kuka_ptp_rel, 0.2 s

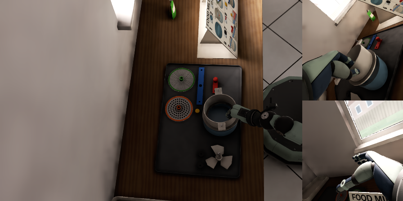R joints 148 21 -7 111 -58 12 25, 554 -107 1154, 14 97 -20, 99 -12 8, 81, tips 13 -10 103, 18 89 104, 3 90 105, -11 90 102. L joints 130 103 51 132 44 7 -90, 418 307 918, 22 -13 -97, -87 42 -26, 0, tips 13 -31 104, 18 -42 105, 2 -41 105, -11 -46 101. Torso joints 698. Base. Camera 494 952 2463, 16 -40 -90, -99 -11 -13

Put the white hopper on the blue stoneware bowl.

L: PTP_REL {A1 -0.54, A2 -0.08, A3 -1.37, A4 -0.27, A5 -1.65, A6 0.57, A7 -1.05}
